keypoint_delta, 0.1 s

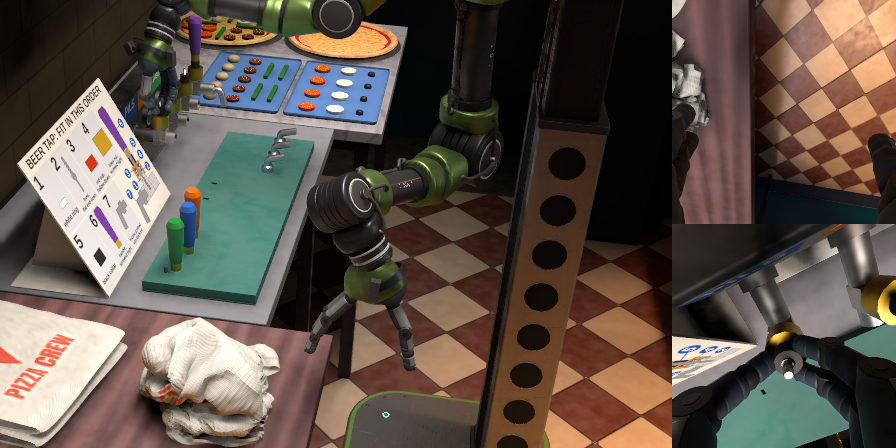R -325 841 1930, 2 100 3, 47 -3 88, 10, tips 0 -13 145, 12 15 146, -12 13 147. L 89 891 1180, -12 98 -15, 99 10 -13, 126, tips 0 75 145, 12 -74 147, -12 -74 147. Base. Camera 994, 3 50 87, 100 -6 0

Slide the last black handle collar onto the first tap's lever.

R500500500497500496501500503t500499500i500501500m500501500 L500500500500500500500500500 B500500500
